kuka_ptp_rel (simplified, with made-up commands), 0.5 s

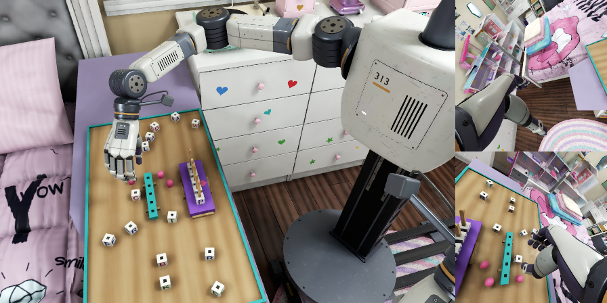R joints 72 69 -76 84 105 -54 -35, 587 -392 872, 0 1 -100, 74 67 1, 43, tips 14 18 124, 22 76 125, 4 76 125, -13 76 122, -28 77 110. L joints 85 50 -54 105 65 -98 46, 575 244 1093, 0 0 -100, -100 0 0, 96, tips 15 12 123, 21 -106 124, 4 -106 125, -13 -107 122, -28 -104 102. Torso joints 629. Base. Camera 779 212 1546, -45 -53 -72, -77 64 1

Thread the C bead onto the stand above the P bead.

R: PTP_REL {A1 -3.26, A2 -8.07, A3 -0.62, A4 -14.92, A5 9.52, A6 -6.00, A7 -25.46}
R: GRIP(43.0)
L: PTP_REL {A1 0.22, A2 -0.08, A3 0.06, A4 -0.14, A5 0.11, A6 -0.17, A7 -0.07}
SET_torso({t1 -1.8})
